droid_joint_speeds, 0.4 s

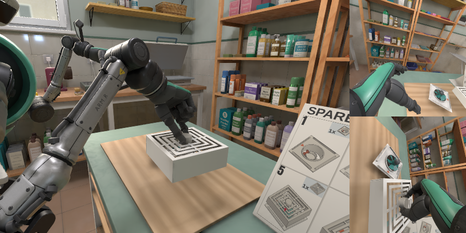R joints -20 50 56 140 60 -86 -23, 369 -443 165, 21 -45 -87, 91 41 0, 16, tips 15 22 124, 16 62 126, 7 45 62, -10 42 56, -22 41 51. L joints 52 16 -15 120 53 -88 59, 491 7 299, -2 -78 -63, -99 11 -11, 96, tips 15 12 123, 21 -106 124, 4 -106 125, -13 -107 122, -28 -104 102. Torso joints 240. Camera 18 -710 338, 73 62 -28, 65 -76 1

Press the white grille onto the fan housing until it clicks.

[0.16, 0.23, -0.15, -0.15, 0.42, 0.14, -0.33, 0.99, 0.000, 0.000, 0.000, 0.000, 0.000, 0.000, 0.000, 0.000, 0.000, 0.000, 0.000, 0.000, 0.000, 0.000, 0.000, 0.00, 0.00, 0.00, 0.00, 0.00, 0.00, 0.00, 0.00, 0.000, 0.000, 0.000, 0.000, 0.000, 0.000, 0.000, 0.000, 0.000, 0.000, 0.000, 0.000, 0.000, 0.000, 0.000, 0.000]
